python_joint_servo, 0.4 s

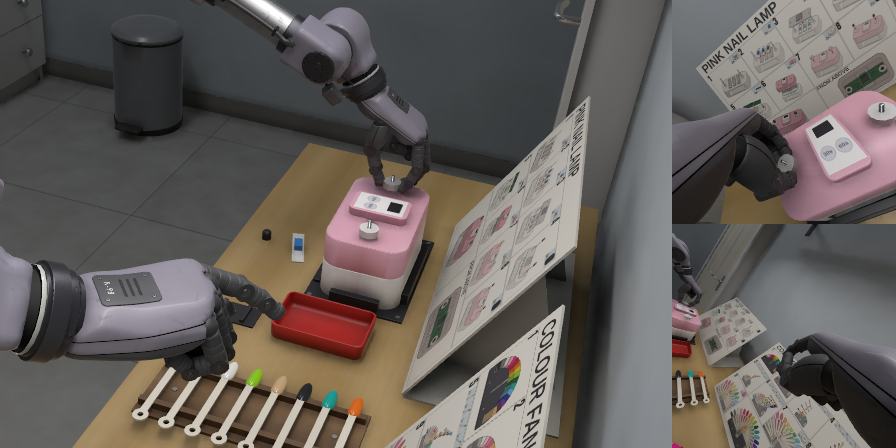R joints -34 23 127 66 -38 -53, 329 -200 293, 35 33 -88, 64 60 48, 0, tips 32 78 95, 26 110 122, 5 41 64, -11 37 59, -27 36 54. L joints -21 26 85 23 -29 8, 328 459 116, -1 -1 -100, -99 -11 1, 18, tips 14 -30 124, 22 -64 125, 5 -63 125, -12 -43 55, -28 -40 51. Torso joints 700. Base. Camera 537 -690 759, -20 82 -53, 95 30 10
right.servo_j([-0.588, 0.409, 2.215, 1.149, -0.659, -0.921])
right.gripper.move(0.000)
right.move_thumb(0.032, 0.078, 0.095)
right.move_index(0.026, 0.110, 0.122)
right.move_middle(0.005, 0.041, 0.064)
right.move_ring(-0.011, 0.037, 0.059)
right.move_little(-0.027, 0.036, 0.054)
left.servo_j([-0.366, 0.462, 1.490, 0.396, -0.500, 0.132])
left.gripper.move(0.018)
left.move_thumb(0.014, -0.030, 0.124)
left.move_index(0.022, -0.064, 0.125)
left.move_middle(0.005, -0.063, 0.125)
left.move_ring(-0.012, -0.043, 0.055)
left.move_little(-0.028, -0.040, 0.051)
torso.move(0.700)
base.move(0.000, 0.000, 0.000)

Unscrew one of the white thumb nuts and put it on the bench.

right.servo_j([-0.588, 0.410, 2.214, 1.149, -0.658, -0.921])
right.move_thumb(0.032, 0.079, 0.095)
right.move_index(0.027, 0.110, 0.122)
right.move_ring(-0.011, 0.037, 0.058)
left.servo_j([-0.305, 0.283, 1.421, -0.360, -0.750, 1.179])
left.gripper.move(0.004)
left.move_thumb(0.018, -0.055, 0.115)
left.move_index(0.021, -0.050, 0.121)
left.move_middle(0.005, -0.051, 0.120)
left.move_ring(-0.012, -0.042, 0.056)
left.move_little(-0.027, -0.039, 0.052)
